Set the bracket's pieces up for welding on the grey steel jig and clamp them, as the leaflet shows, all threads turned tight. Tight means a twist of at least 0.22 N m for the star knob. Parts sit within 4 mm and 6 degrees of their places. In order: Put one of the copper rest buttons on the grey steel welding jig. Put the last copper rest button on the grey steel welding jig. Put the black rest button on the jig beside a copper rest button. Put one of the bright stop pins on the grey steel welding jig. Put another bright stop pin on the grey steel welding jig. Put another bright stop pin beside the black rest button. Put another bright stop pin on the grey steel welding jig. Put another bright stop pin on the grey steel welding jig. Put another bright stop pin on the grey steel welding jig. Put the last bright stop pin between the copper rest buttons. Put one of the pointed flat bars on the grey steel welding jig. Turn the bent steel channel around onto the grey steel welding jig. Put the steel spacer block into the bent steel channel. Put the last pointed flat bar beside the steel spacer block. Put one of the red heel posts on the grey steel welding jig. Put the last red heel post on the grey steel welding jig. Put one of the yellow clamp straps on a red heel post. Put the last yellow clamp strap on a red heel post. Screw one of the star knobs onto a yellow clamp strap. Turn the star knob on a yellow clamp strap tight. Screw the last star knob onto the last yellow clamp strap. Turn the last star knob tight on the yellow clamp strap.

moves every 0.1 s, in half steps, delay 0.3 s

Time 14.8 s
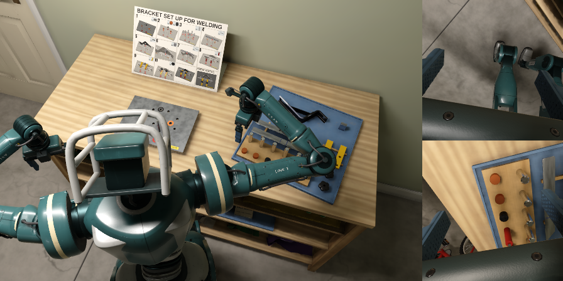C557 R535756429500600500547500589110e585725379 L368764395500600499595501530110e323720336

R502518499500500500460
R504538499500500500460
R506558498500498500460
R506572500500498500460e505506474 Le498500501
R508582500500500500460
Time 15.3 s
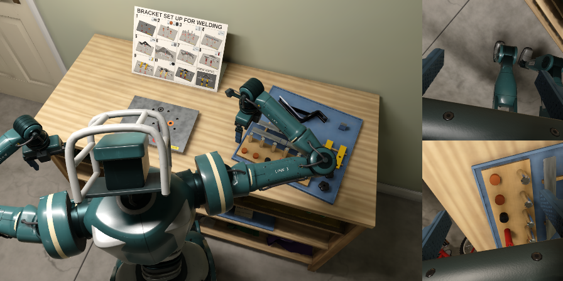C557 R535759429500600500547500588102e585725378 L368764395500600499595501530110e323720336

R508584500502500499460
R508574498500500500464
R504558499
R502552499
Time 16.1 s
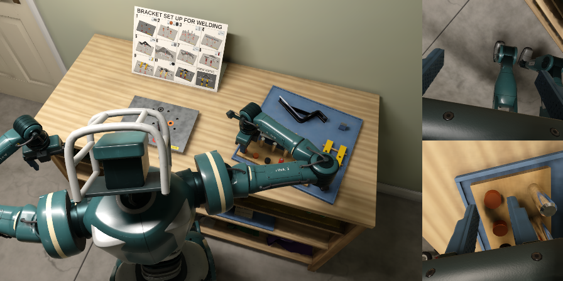C557 R538788428500600499546501589035e586725372 L368764395500600499595501530110e323720336

hold
hold
hold
hold
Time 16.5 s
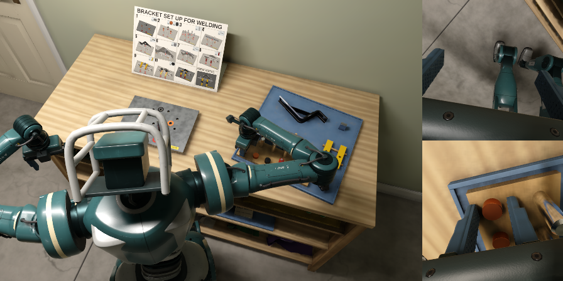C557 R538794428500600499546501589035e586725373 L368764395500600499595501530110e323720336

R500500500500500500465
hold
hold
hold
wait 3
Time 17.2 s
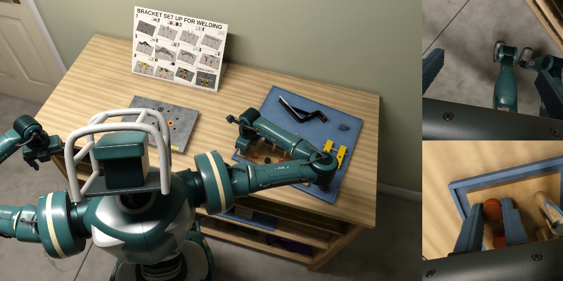C557 R538794428500600499546500589022e586725373 L368764395500600499595501530110e323720336

hold
R500482500
R500460500
R498438501e502508493
R490424503500498500500
R465422514
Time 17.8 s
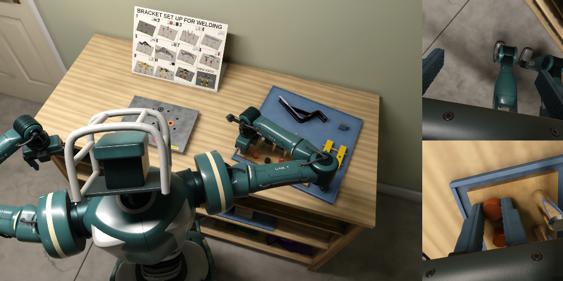C557 R538791428500600499546501589022e586725373 L368764395500600499595501530110e323720336

R434432525500496500500
R409458537500494500500
R392484543500494500500
R385496543500494500500
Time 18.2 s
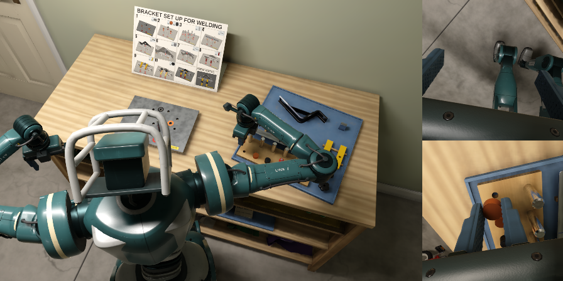C557 R532775430500600500545500589022e586726375 L368764395500600499595501530110e323720336

R384496544500494500500
R385494543501494502500e418490605
R385496543501494502500
R386496545502494501500
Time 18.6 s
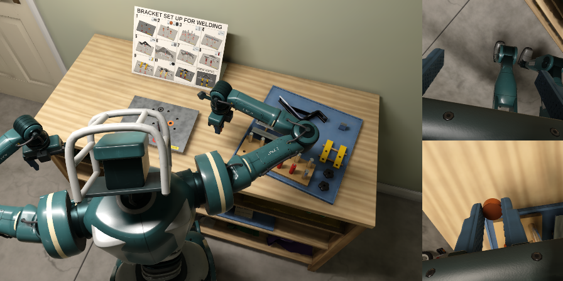C557 R509771439501600499540500591022e576725401 L368764395499600499595501530110e323720336

R386496545502494501500
R385496543501494502500
R385496543501494502500
R386496545500494500500
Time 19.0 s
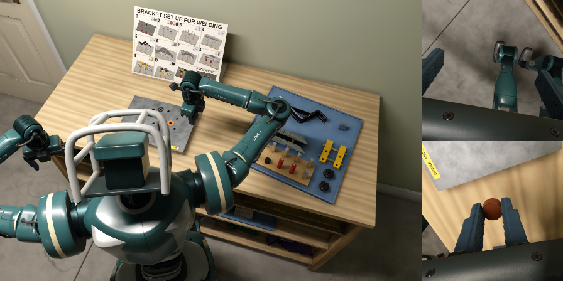C557 R484770449501600500536500593022e557723423 L368764395499600499595501530110e323720336

R386496545502494499500
R386496545502494501500
R390500544502494501500
R399518541502494501500
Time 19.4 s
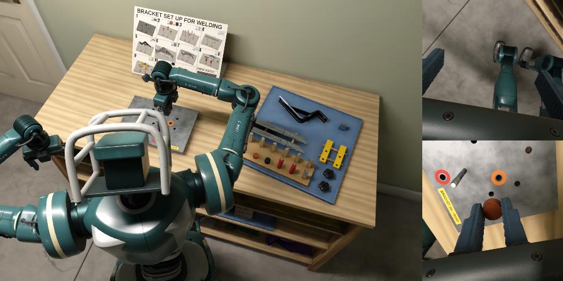C557 R459769459501600499532501595022e532723436 L368764395499600499595501530110e323720336

R415542537502494501500
R447562526
R479570512
R498560507
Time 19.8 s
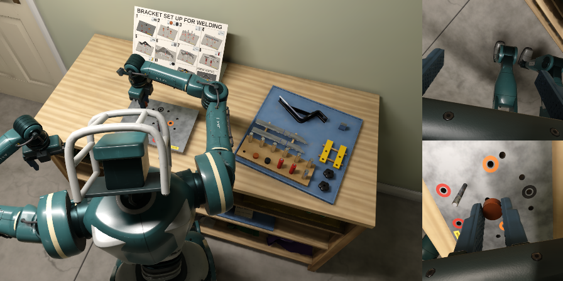C557 R435772468501600499528500596022e506722439 L368764395499600499595501530110e323720336

R501542504
R501520502
hold
R502500499
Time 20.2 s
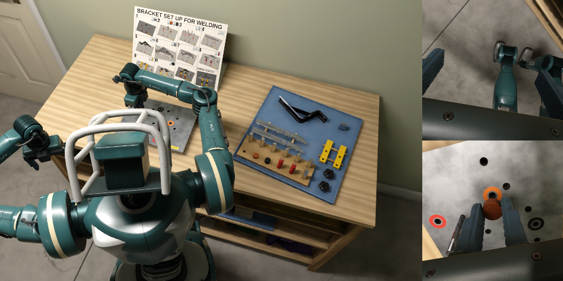C557 R430785470500600500527500596022e498729438 L368764395500600499595501530110e323720336

hold
R500502500
R501508498
R501514498498500501500
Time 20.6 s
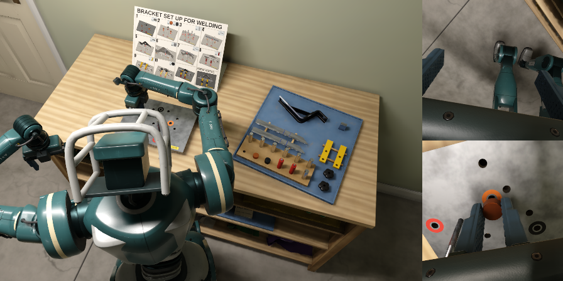C557 R430786470500600500527500596022e498730438 L368764395500600499595501530110e323720336

R502514499
R502510499
R500510500
R500512500
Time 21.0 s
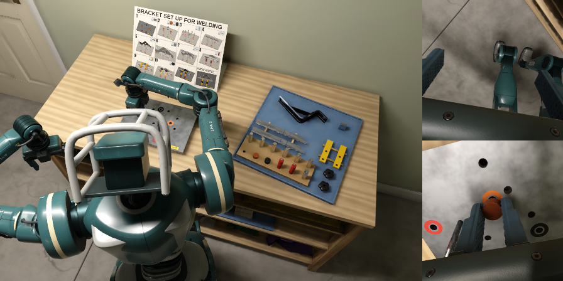C557 R430789470500600499527501596022e498731438 L368764395500600499595501530110e323720336

R500516500
R502518499
hold
hold
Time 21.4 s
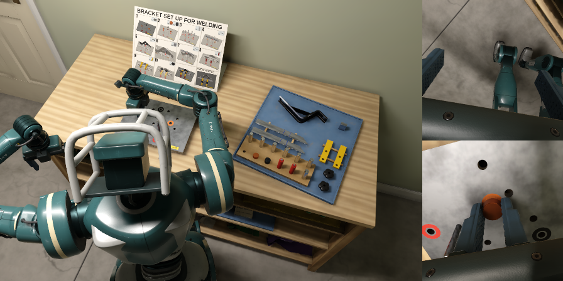C557 R430791470500600499527501596022e498732438 L368764395500600499595501530110e323720336

hold
R500502500500500500510
hold
hold
hold
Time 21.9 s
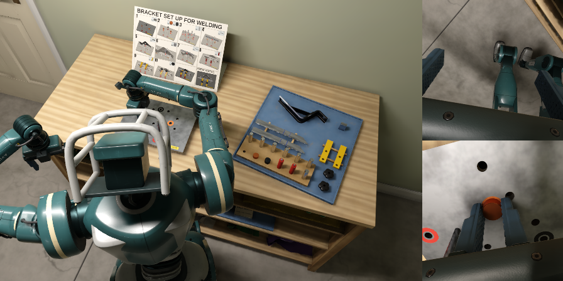C557 R430793470499600500527501596022e498733438 L368764395500600499595501530110e323720336

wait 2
R500480500
R502460499
R504436499
R511424495500500500503
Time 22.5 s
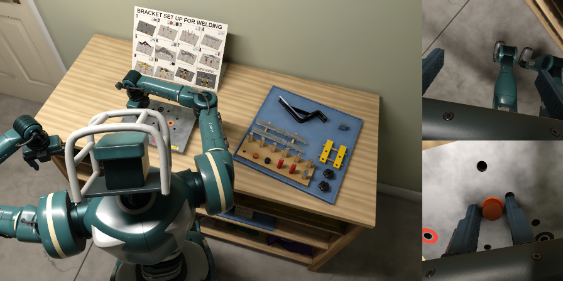C557 R430793470499600500527501596032e499733438 L368764395500600499595501530110e323720336

R537424485500502500500
R569438474
R596466464498504501500e604478499
R610490456498506499500e618490491 Le502492499
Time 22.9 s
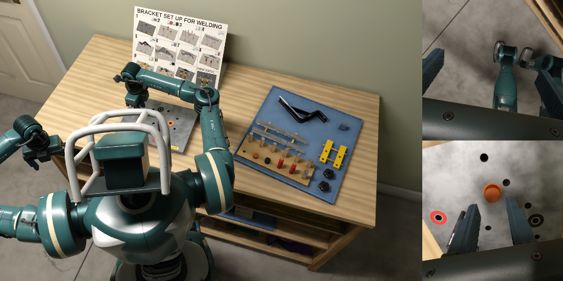C557 R432780469499600500527500596032e500727439 L368764395500600499595501530110e323720336

R616504454498506499500
R616506454500506500500
R618508454499506498500
R618506454498506499500
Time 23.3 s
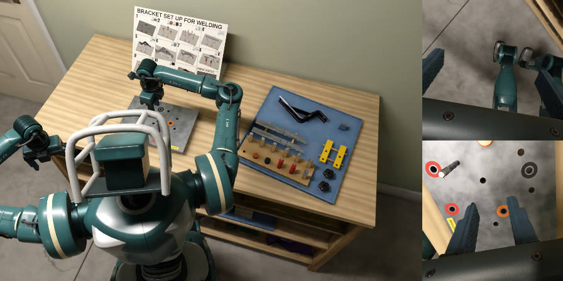C557 R451772462499600500530500595035e522723438 L368764395500600499595501530110e323720336

R618506454498506499500
R618506454498506499500
R618506454498506499500
R616506454498506499500
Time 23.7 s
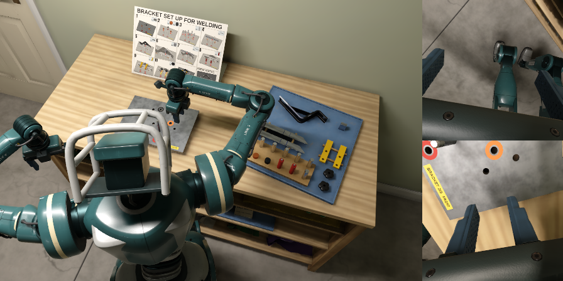C557 R476773452499600500534500594035e547724429 L368764395500600499595500530110e323719336

R618506454500506500500
R617506452500506500500
R617506452498506499500
R618506454498504499500
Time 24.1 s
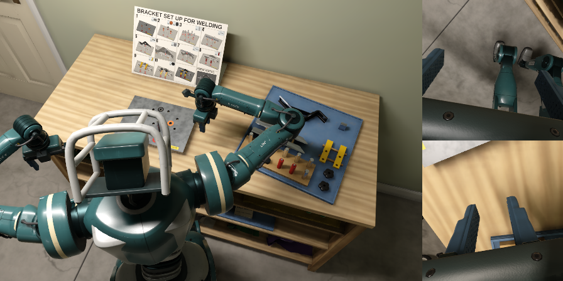C557 R501774442500600500539501592035e569725411 L368764395500600499595500530110e323719336

R618506454499504498500
R614510455499506498500e524502373
R595532462e512502397
R573554473498504499500e505500424
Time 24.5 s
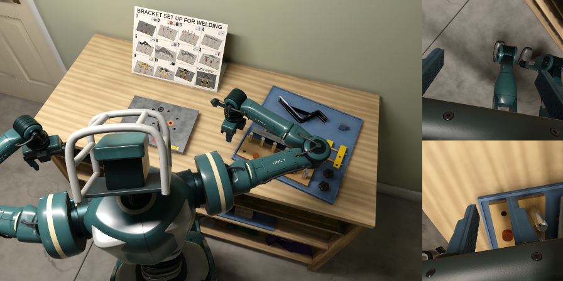C557 R527775431499600500542501591035e584725383 L368764395500600499595500530110e323719336

R540564487e502496464
R513566494
R500554500
R498538501502500499500
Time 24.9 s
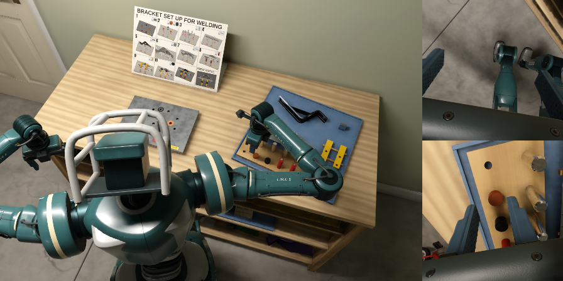C557 R547781423499600499545501589035e587725360 L368764395500600499595501530110e323719336

R500520500
hold
hold
hold
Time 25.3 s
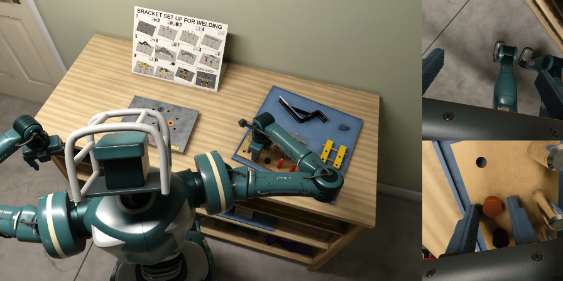C557 R549793422500600499546501589035e587724360 L368764395500600499595501530110e323719336

R500500500500500500465
hold
hold
hold
hold
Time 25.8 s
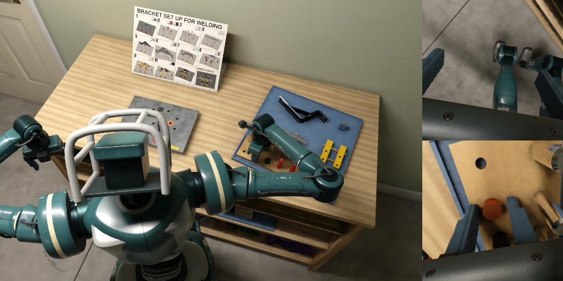C557 R549794422500600499546501589032e587724360 L368764395500600499595501530110e323719336

hold
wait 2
R500480500
R500456500
R496430501
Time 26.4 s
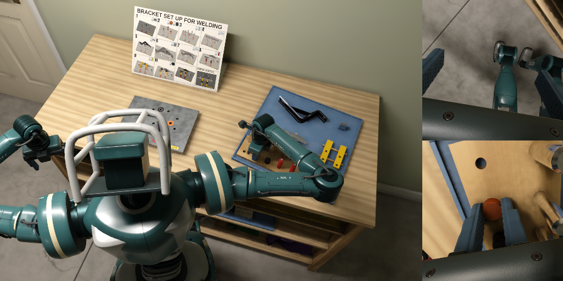C557 R549794422500600499546501589022e587724360 L368764395500600499595501530110e323719336

R485416506e499510511
R456422519498498501500e502514551
R423438535498494501500
R397464546500492500500
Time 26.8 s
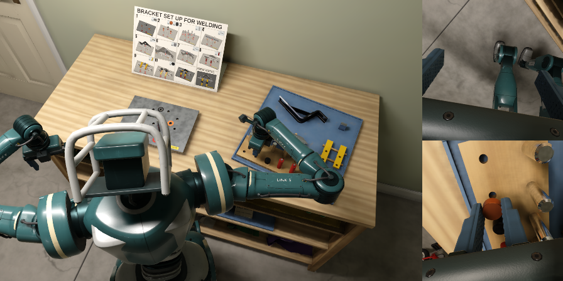C557 R548782422500600500546500589022e587724358 L368764395500600499595501530110e323719336

R384484552500492500500
R379494551500492500500
R378494552501492502500
R379494551501492502500
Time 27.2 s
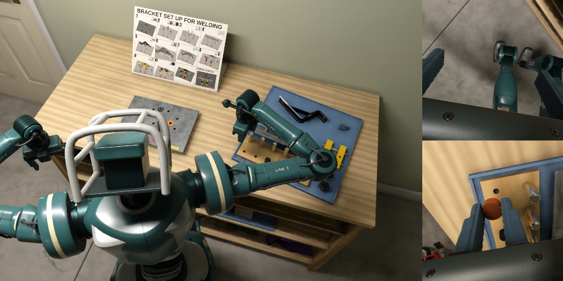C557 R530771431500600499542501591022e586725376 L368764395500600499595501530110e323719336

R379496551501492502500
R382496553501492502500e406490602 Le500502500
R380494553502494499500
R380492553502494499500
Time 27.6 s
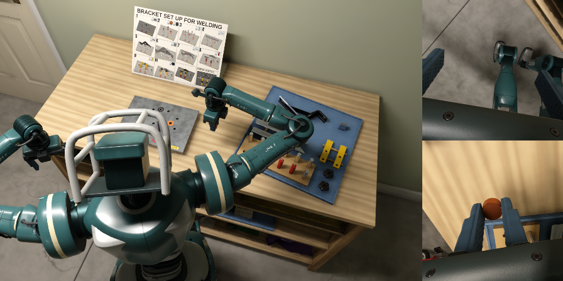C557 R504770442500600499536501593022e573725407 L368764395499600499595501530110e323719336

R382498553501492502500
R393522549501492502500
R412548542502494501500
R447570526
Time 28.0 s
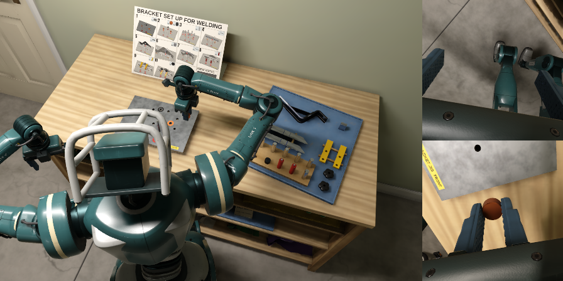C557 R478769453501600498531501595022e550723427 L368764395499600499595501530110e323719336

R481580512502498501500
R499568504
R501546504
R501524502
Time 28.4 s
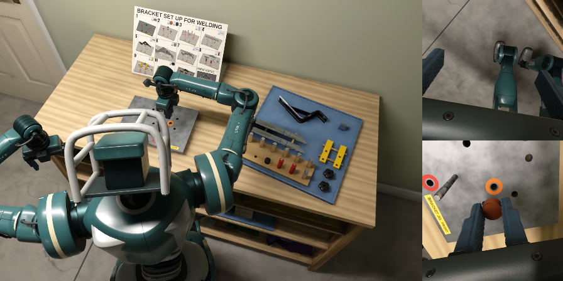C557 R462780460501600499528501596022e532727436 L368764395500600499595501530110e323719336

hold
R502500499
hold
hold
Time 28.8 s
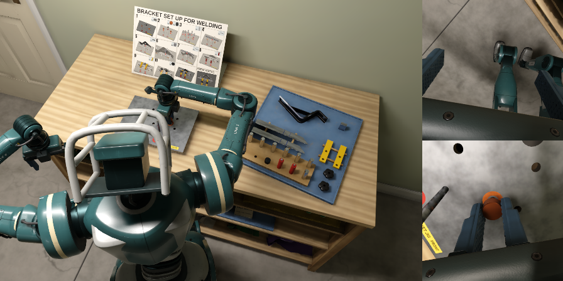C557 R462789461500600499527501596022e532732436 L368764395500600499595501530110e323719336

hold
R500502500
R501506502
R501510502
R500514500
R500516500
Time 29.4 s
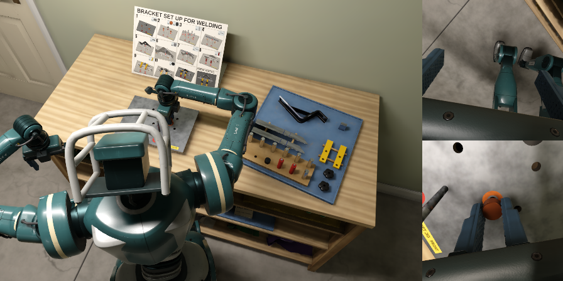C557 R462789461500600499527501596022e532732436 L368764395500600499595501530110e323719336

R500516500
R500510500
hold
hold
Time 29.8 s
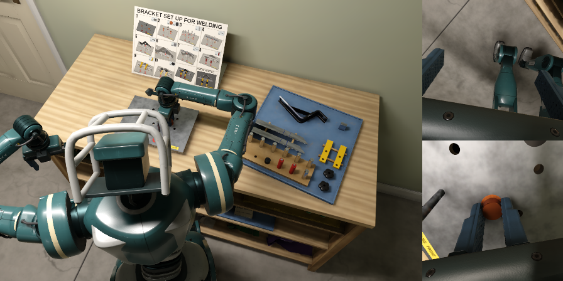C557 R462792461500600499527501596022e532733435 L368764395500600499595501530110e323719336

R500500500501500502510
hold
R500500500500500500500
hold
hold
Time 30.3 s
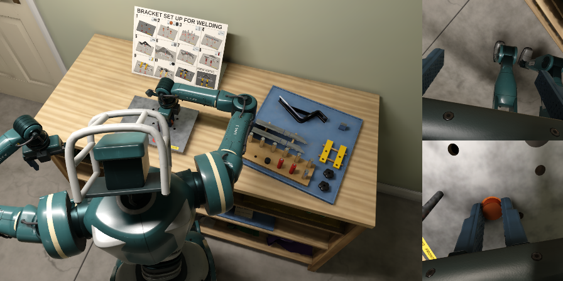C557 R462793461500600500527500596022e532734435 L368764395500600499595501530110e323719336

hold
R500480500
R502458499
R504432499
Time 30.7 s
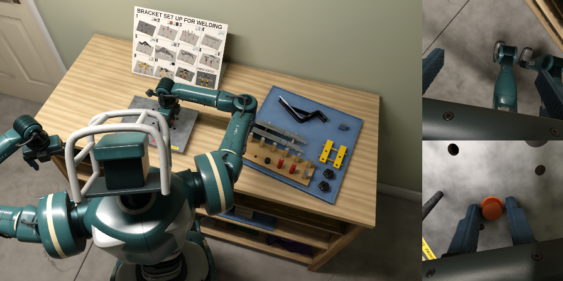C557 R462793461500600500527500596032e532734435 L368764395500600499595501530110e323719336

R513418494500502500503e512458499
R544424481
R577442465500504500500
R604472456500506500500
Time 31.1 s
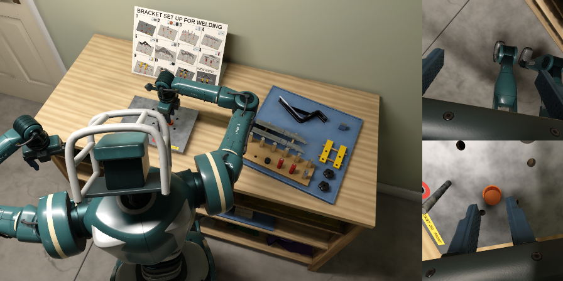C557 R462782461499600500527500596032e533730435 L368764395500600499595501530110e323719336

R615496450498508499500
R620506447498508499500
R620506447500506500500
R620506447500506500500
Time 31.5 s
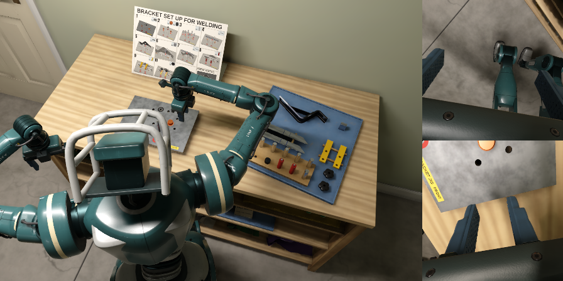C557 R480772453499600500531500595035e548724429 L368764395500600499595501530110e323719336

R620508447498506499500
R620508447498508499500
R620506447498508499500
R621506444499506498500
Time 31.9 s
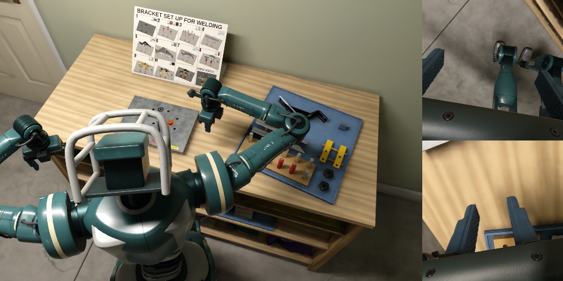C557 R506773441499600500536500593035e571726410 L368764395500600499595500530110e323719336

R620506447499506498500
R620506447499508498500e521502361
R618510447498508499500e506506369 Le501502502
R603528454500506500500e496504391
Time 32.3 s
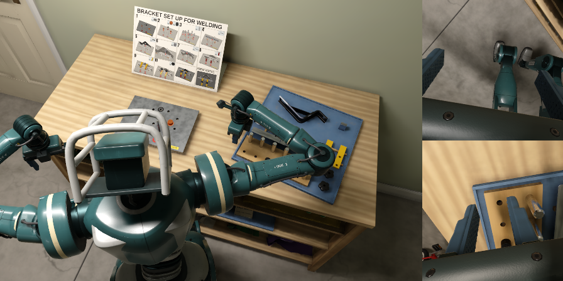C557 R532774429499600500541500591035e585725381 L368764395500600499595500530110e323719336

R585548463499504498500e491498419
R548562480499502498500e495498460
R517568493
R502558499
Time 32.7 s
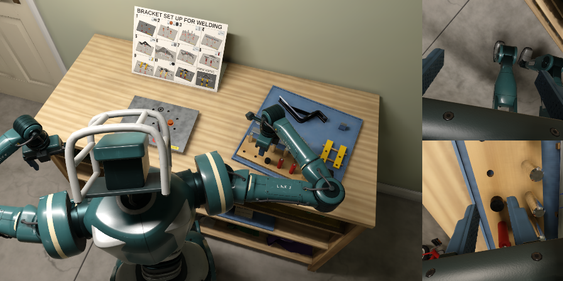C557 R556779418499600500546501589035e587725352 L368764395500600499595501530110e323719336

R498542501
R498520501
R500506500
hold
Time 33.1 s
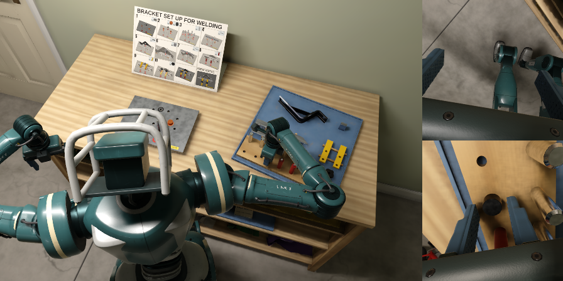C557 R560792416500600499546501589035e586725347 L368764395500600499595501530110e323719336

hold
R500500500500500500465
hold
hold
hold
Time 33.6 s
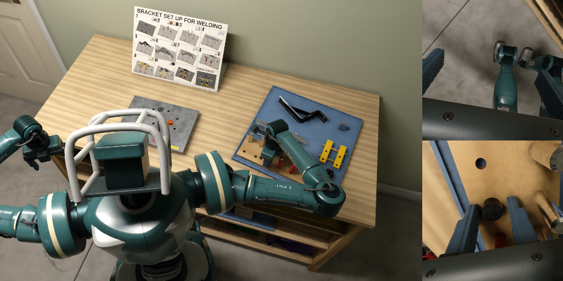C557 R560793417500600499546501589035e586724348 L368764395500600499595501530110e323719336

hold
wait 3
R500482500
R500460500
R498438501e498504492
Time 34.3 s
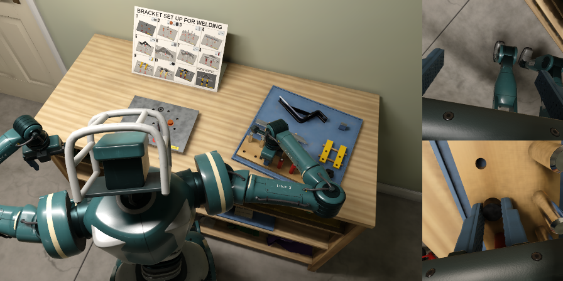C557 R560793417500600499546501589022e586724348 L368764395500600499595501530110e323719336

R491422505e502510506
R466422520
R439434534500498500500
R414460548498494501500
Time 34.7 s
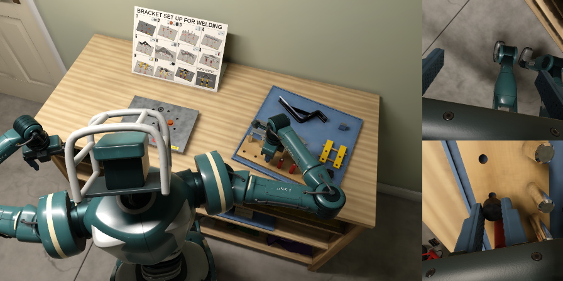C557 R559783417500600500546500589022e586725347 L368764395500600499595501530110e323719336

R398482558498494501500
R393494562500494500500
R390496561501494502500
R392496558501496502500
